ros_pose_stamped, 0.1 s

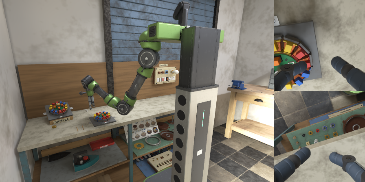R 268 -477 99, 0 0 -100, 24 97 0, 66, tips 0 -21 146, 12 104 128, -12 21 147. L 516 502 123, 9 -10 -99, 97 -22 11, 72, tips 0 26 145, 12 -104 128, -12 -25 147. Base. Camera -701 752 519, 85 -48 -23, -49 -87 -1
right_pose: {position: {x: 0.2679, y: -0.4775, z: 0.0989}, orientation: {x: 0.123, y: 0.992, z: 0.002, w: 0.001}}
right_gripper: {position: 0.0664}
right_thumb: {thumb_x: 0.0000, thumb_y: -0.0212, thumb_z: 0.1456}
right_index: {index_x: 0.0115, index_y: 0.1037, index_z: 0.1281}
right_middle: {middle_x: -0.0115, middle_y: 0.0210, middle_z: 0.1470}
left_pose: {position: {x: 0.5158, y: 0.5018, z: 0.1231}, orientation: {x: 0.782, y: 0.620, z: 0.005, w: 0.067}}
left_gripper: {position: 0.0725}
left_thumb: {thumb_x: 0.0000, thumb_y: 0.0255, thumb_z: 0.1453}
left_index: {index_x: 0.0115, index_y: -0.1036, index_z: 0.1281}
left_middle: {middle_x: -0.0115, middle_y: -0.0245, middle_z: 0.1468}
base: {forward: 0.0000, left: 0.0000, turn_left: 0.000}

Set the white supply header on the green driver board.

right_pose: {position: {x: 0.2673, y: -0.4777, z: 0.0987}, orientation: {x: 0.123, y: 0.992, z: 0.003, w: 0.001}}
right_gripper: {position: 0.0658}
right_thumb: {thumb_x: 0.0000, thumb_y: -0.0214, thumb_z: 0.1458}
right_index: {index_x: 0.0115, index_y: 0.1040, index_z: 0.1284}
right_middle: {middle_x: -0.0115, middle_y: 0.0209, middle_z: 0.1470}
left_pose: {position: {x: 0.5929, y: 0.5137, z: 0.1241}, orientation: {x: 0.746, y: 0.660, z: -0.019, w: 0.082}}
left_gripper: {position: 0.0720}
left_thumb: {thumb_x: 0.0000, thumb_y: 0.0256, thumb_z: 0.1453}
left_index: {index_x: 0.0115, index_y: -0.1040, index_z: 0.1286}
left_middle: {middle_x: -0.0115, middle_y: -0.0240, middle_z: 0.1467}
base: {forward: -0.0001, left: -0.0001, turn_left: 0.000}
